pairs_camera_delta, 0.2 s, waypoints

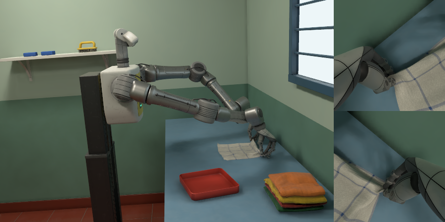R 530 229 1793, -18 96 21, 98 16 8, 0, tips 18 44 133, 25 59 135, 7 62 135, -11 56 132. L 529 175 2024, -17 96 22, -99 -17 -1, 0, tips 18 -44 133, 24 -60 135, 6 -61 135, -11 -57 131. Base. Camera 1482, -7 -97 -22

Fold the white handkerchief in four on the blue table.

R: position x=+2 y=-1 z=+1 grip=+40 thumb thumb_x=-5 thumb_y=-28 thumb_z=+1 index index_x=+0 index_y=+28 index_z=+1 middle middle_x=+0 middle_y=+25 middle_z=+2 ring ring_x=+0 ring_y=+28 ring_z=+2 | L: position x=+1 y=+0 z=-1 grip=+41 thumb thumb_x=-5 thumb_y=+29 thumb_z=+2 index index_x=+0 index_y=-25 index_z=+2 middle middle_x=+0 middle_y=-25 middle_z=+1 ring ring_x=-1 ring_y=-26 ring_z=+2 | base forward=+0 left=+0 turn_left=+0.0
